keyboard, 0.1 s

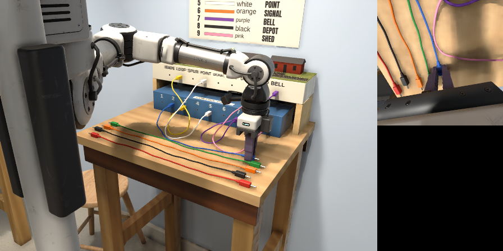R 163 393 751, -1 100 1, 48 -1 88, 11. Base. Camera 407, 0 38 92, 100 -1 0

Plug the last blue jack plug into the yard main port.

> a1 r16 w1 q1 x11
